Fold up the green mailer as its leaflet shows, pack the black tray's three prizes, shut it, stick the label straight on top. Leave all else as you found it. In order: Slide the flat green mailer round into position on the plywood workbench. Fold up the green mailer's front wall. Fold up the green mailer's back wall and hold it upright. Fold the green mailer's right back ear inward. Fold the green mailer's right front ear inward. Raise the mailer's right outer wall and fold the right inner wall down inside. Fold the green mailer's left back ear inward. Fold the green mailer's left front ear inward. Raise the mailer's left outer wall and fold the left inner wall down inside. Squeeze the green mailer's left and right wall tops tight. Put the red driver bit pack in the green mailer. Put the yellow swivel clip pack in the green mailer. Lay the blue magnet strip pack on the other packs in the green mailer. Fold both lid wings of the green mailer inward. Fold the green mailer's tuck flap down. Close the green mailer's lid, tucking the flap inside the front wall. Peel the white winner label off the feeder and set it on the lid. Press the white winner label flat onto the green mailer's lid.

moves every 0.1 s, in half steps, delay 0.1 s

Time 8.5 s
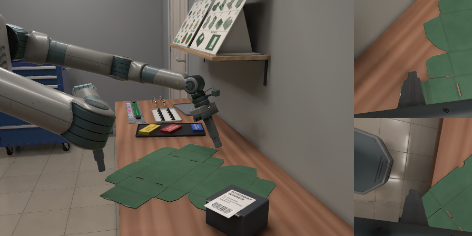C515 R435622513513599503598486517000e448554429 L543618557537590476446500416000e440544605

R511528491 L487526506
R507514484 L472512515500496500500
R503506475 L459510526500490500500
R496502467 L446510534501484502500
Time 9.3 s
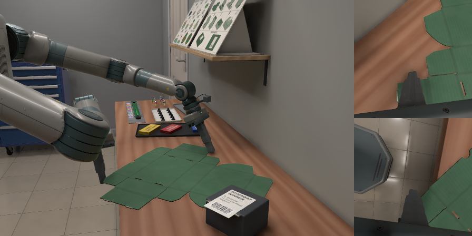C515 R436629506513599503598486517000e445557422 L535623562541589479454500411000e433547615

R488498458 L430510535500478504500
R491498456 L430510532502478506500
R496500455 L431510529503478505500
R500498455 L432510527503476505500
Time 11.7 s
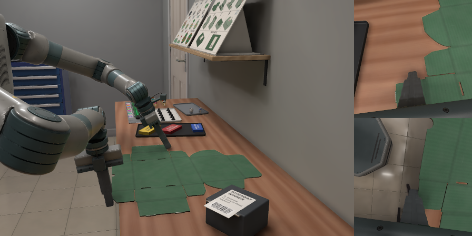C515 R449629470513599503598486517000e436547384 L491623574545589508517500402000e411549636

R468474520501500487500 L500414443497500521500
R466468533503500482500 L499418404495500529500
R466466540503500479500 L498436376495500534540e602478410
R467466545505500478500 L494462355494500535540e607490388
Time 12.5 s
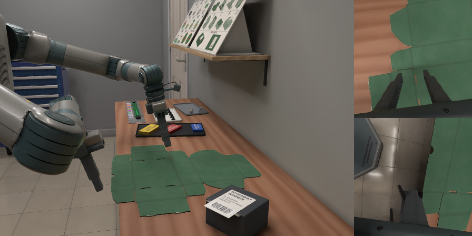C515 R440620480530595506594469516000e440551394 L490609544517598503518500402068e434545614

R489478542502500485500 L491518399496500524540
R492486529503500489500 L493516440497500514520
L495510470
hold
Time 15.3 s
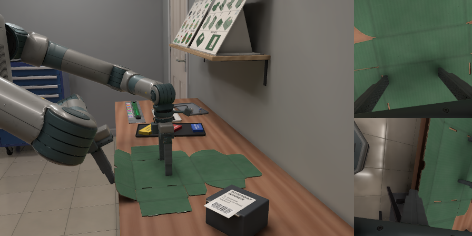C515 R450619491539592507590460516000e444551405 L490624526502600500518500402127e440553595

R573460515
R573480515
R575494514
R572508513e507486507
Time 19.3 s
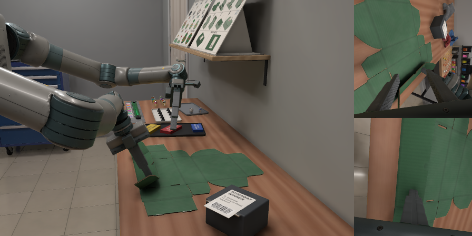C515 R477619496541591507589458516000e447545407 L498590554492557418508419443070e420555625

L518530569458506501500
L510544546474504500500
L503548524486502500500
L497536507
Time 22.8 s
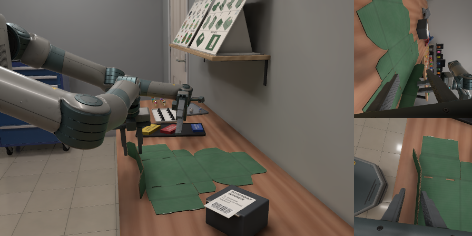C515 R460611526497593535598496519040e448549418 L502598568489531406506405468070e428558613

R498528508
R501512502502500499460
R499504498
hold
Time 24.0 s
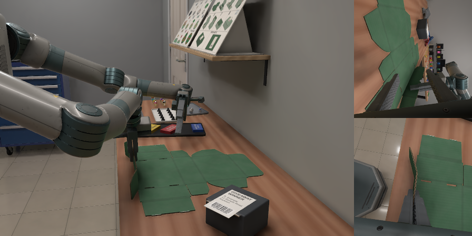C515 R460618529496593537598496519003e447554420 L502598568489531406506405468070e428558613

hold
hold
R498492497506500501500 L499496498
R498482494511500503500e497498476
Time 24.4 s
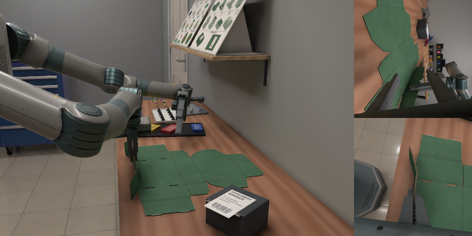C515 R460618529496593537598496519003e447554420 L502598568489531406506405468070e428558614

R499466491521500503500 L499496498
R500456488528500506500
R500448486532500506500 L498496497
R502446485535500506500
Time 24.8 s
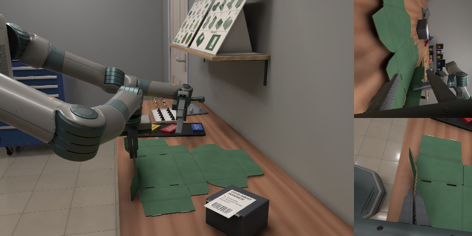C515 R460613528494589546598496519003e446554415 L502597568489531406506405468070e428558613

R504448483535502506500
R501454483532500506500
R500464486525500506500
R500476488519500504500
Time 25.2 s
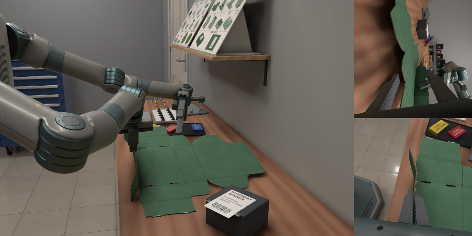C515 R461605526492580560598496519003e442555405 L502597568489531406506405468070e429558613

R500486493
hold
hold
hold
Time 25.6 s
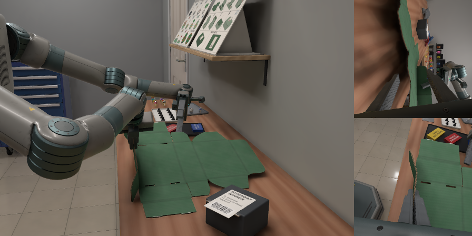C515 R461603525491576564598497519003e440557401 L502597568489531406506405468070e429558613

hold
hold
R496498498
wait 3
L502508466
L508520434
L514532399
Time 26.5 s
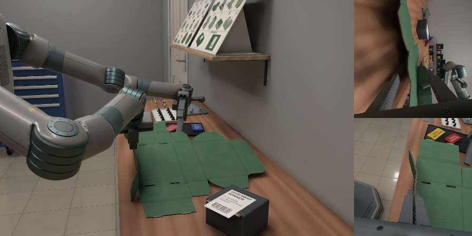C515 R461603524491576564598497519003e440557401 L503598567489531406506405468070e429558613

L520538381
L520540374
L520540374
L516534391
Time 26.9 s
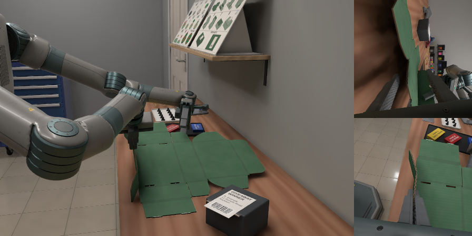C515 R461603524491576564598497519003e440557401 L506604550488531406506405468070e431562605

L513526412
L509518440
L504510462502500499460
L500504481502500499460
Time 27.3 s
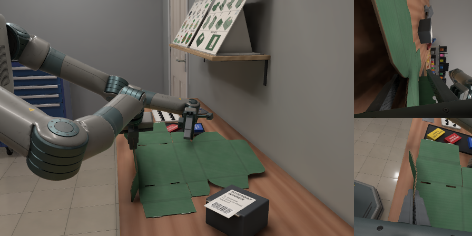C515 R461603524491576564598497519003e440557401 L509609535488531406506405468070e434565596

L497500492500500500460
L497498495500500500465
hold
L496496498
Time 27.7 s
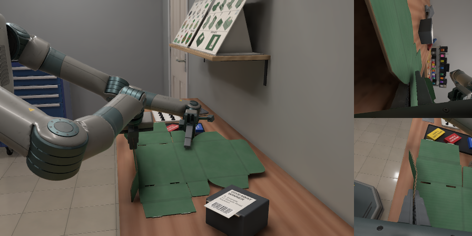C515 R461603524491576564598497518003e440557401 L509610533488531406506405468007e435565594

hold
hold
R497502499500500500533
hold
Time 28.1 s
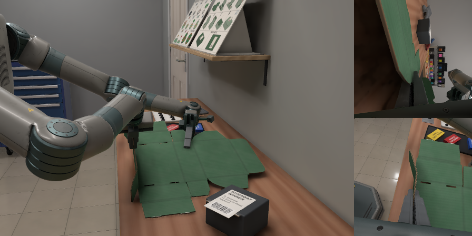C515 R461603524490576565598497518003e440557400 L509609533488529405506405471004e435565593

hold
hold
R500492496 L497500499506500498500
R502472477 L498496497508504483500
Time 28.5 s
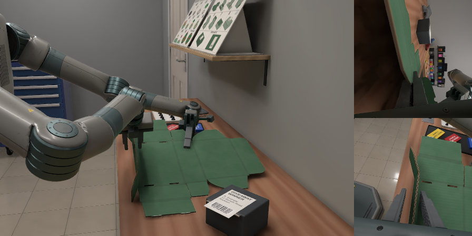C515 R461603524490576565598497518036e439557400 L509609533488529405506405470003e435565593

R508448452 L498492497509510466500
R520438423503500498500 L495490496510518441500
R536442399506500498500 L491492496509522424500
R551454385509500499500 L485494498508524412500
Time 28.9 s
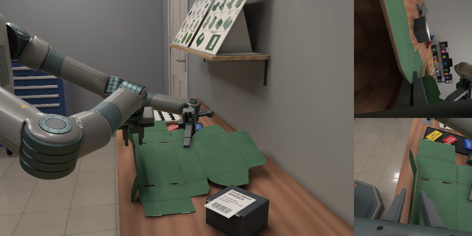C515 R463596517491575565598496518036e439554395 L509608532489533406485406469003e433566596

R559470380509500499500 L480498498509524405500
R567486382509498499500 L476500499508524400500
R573500383509498499500 L472504501506522401500
R579512389509498499500 L471510502506518404500
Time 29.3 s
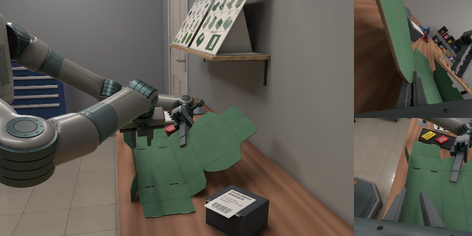C515 R472592498491572569598495518036e433551382 L506607532496537407438426473003e426570604

R584522393509500499500 L470514505505514410500
R591528400508500497500 L470518505502512416500
R597532406508500497500 L473520505500508422500
R602534414508500497500 L475520506498506433500
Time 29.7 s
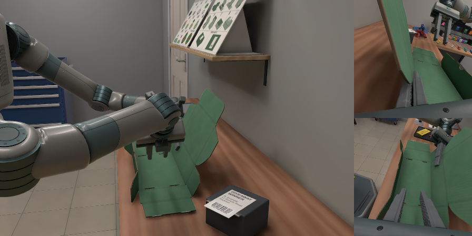C515 R486595481491569572598494519036e428552376 L502609532508536407409464478003e414578611

R604536421508498497500 L478520507497504443500
R594532436508498497500 L483518503498502459500
R578526448506500498500 L488514503500502474500
R551516468 L493506500500502486500
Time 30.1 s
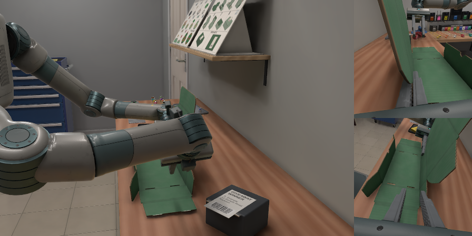C515 R503601469490565575598492520036e431553381 L499613533516530406402492480003e405585613

R527508483
hold
L497500499499500498500
hold
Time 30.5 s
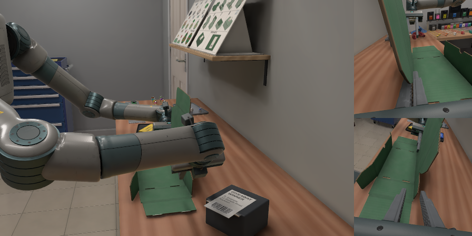C515 R508603466491564576598492519036e434553385 L499613533517530406402496481003e403586613

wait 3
R498496501
R499496503
hold
hold
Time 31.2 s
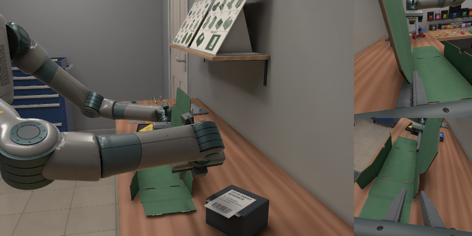C515 R508602466491564576598491519036e434553385 L499613533517530406402495481003e403586613

hold
R516524511
R528548525500498500500
R507566545
R471566556499498498500
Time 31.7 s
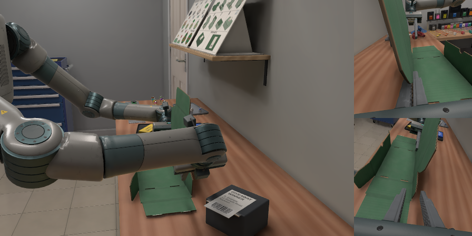C515 R510605467491564576598491519036e436554389 L499613533517530406402496481003e403586613

R432550543496502490500
R409530524495502482500
R399512524493504474500
R398506541494504471500
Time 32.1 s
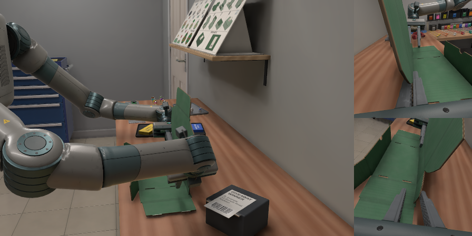C515 R503614475493566575597488519036e431560387 L499613533517530406402495481003e404586613

R413504569494502471500e462506455
R436502590495502473500e489506490
R469498600493502474500
R497500601494502475500
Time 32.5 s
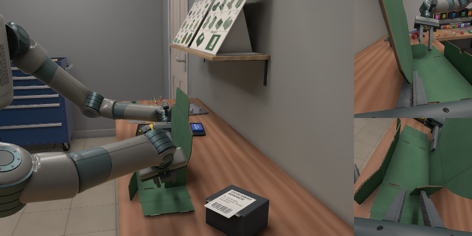C515 R490616483506569572595473518036e423562377 L498613533516530406402495481003e404586613

R520498589495502477500
R536500572496502479500
R536500550497502483500
R528500530 L497500499
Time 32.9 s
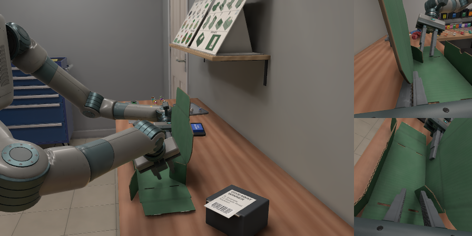C515 R491616497516570569591462518036e428563384 L499613533517530406402495481003e404586613

R498498489498500494500
R465498449
R456498400
R465496369500500500526
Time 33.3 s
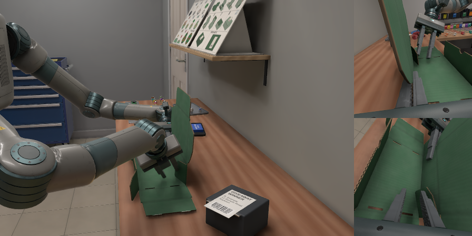C515 R493616499519570568589458518036e428563385 L499613533517530406402495481003e403586613

R477464370497502507500
R479426392492502514500
R459402420489500521500
R431400439487500525500
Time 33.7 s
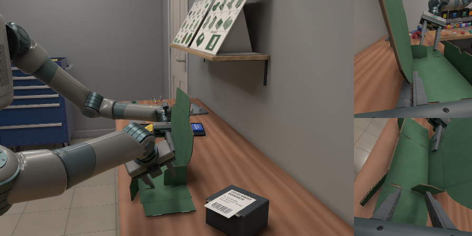C515 R488612479518572567590460518062e419558370 L498613533517530406402496481003e403586613

R396424455485500526500
R368454470485502526500
R352484482487502527500e470472460
R349508489487500527500e473482468
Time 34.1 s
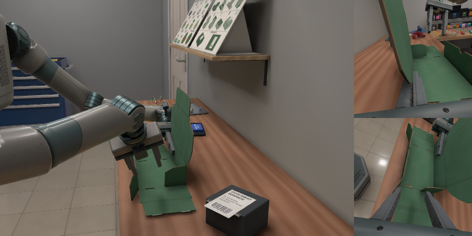C515 R475599471509578562594474519062e416548361 L498613533517530406402495481003e403586613

R371548491487500527500
R404586494487500527500
R439610496488500526500
R467614497491500523500
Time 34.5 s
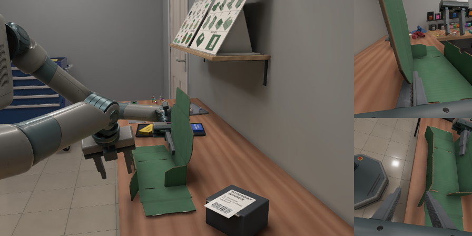C515 R454605469498583556597489520062e412547358 L498613533517530406402496481003e404586613

R510584489492500514500
R547550480
R581520482
R597506493
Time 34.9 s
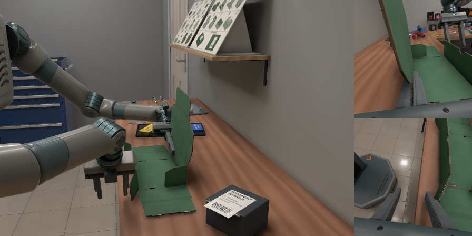C515 R453620467490585552598499520062e413553362 L498613533517530406402495481003e404586613

R598500516
R589496536
R567492557503502501500
R549486573508502502500
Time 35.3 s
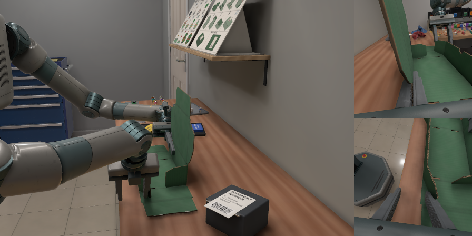C515 R468621468489585552598500521062e421554369 L499613533518530406402495480003e403586613

R529480579510502501500e541506554
R513476577
R498472568
R488472560502500499482
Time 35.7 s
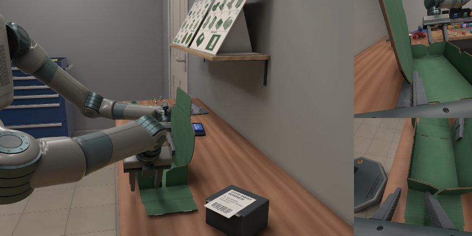C515 R475618480488582555598501520062e427555378 L499613533518529406402495480003e403586613

R480480562
R474488568500500500475
R471494563
R473496548502500499469
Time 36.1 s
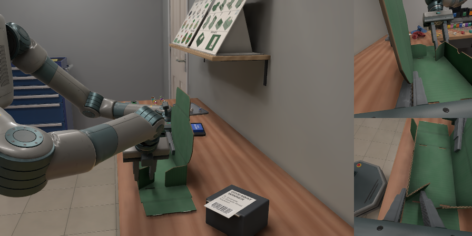C515 R472615489488582555598500520031e431555382 L499613534517530406402496481003e403586614

R476498525
R484498515
hold
hold
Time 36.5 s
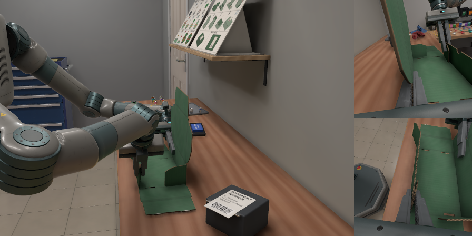C515 R469615494488583555598501519009e432556384 L499613535517530406402496481003e404585614

hold
R496498509503498498511
hold
hold
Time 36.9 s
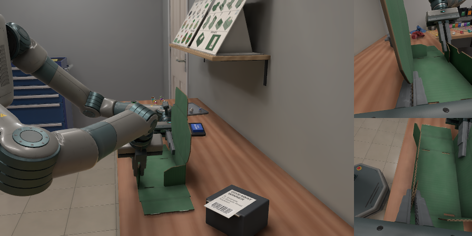C515 R468615494489583555598501519009e432556384 L499613535516530406402496482003e404585613

R497500499
R498498497
R498478494
R499454491
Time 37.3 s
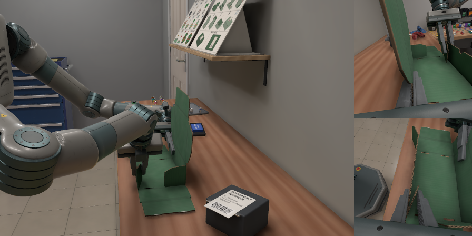C515 R468615496489582556598500520020e432556385 L498613534517530406402495481003e404586613

R506426475
R509410459
R509424459
R503452472
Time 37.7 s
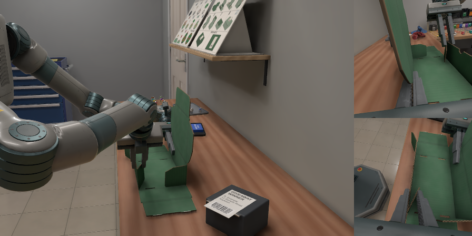C515 R469606493489582556598500519021e432552382 L499613534517529406402495480003e403586613

hold
hold
R499498498
hold
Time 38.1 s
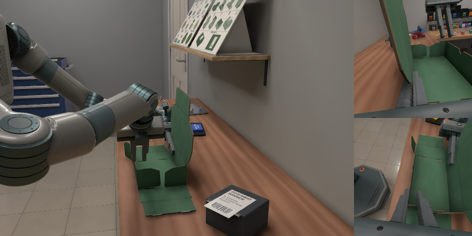C515 R470600489489582556598500520020e432549379 L498613533517530406402495481003e403586613

hold
hold
hold
R489500479506528513480
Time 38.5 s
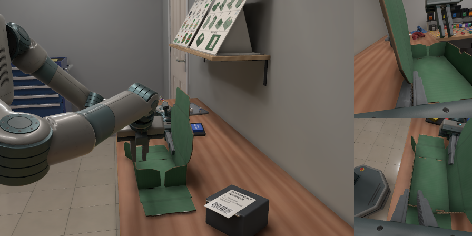C515 R470600489489582556598500520020e432549379 L498613533517530406402495481003e403586613

R481500458510556524500
R473504439517580534500
R473506432518588536500
R477514429520592539500
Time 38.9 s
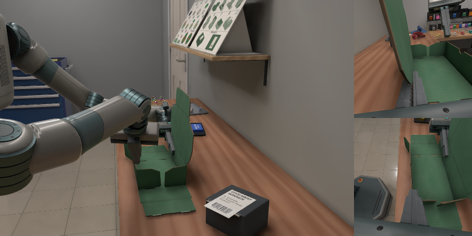C515 R468600484495579562600509497000e425550371 L498613533517530406402495481003e403586613

R482524431520592539500
R489534434520592539500e403512429 L498494501494500499500
R496544437520592539500e410516443 L498488504489500497500
R503552441519592538500e419524459 L497484507485500495500
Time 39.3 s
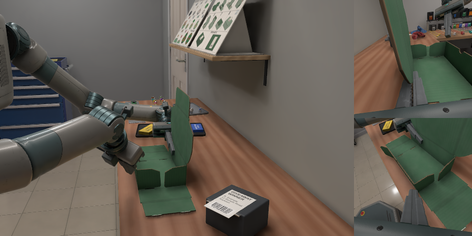C515 R465604473512572568582532452000e409553357 L498613533517529406402495481003e403586613

R508558445519592538500e428534472 L497480507485500495500
R510556449520588535500 L497482507485500495500
R512554455518580532500 L499486506488500496500
R522548472512556523500 L498490504
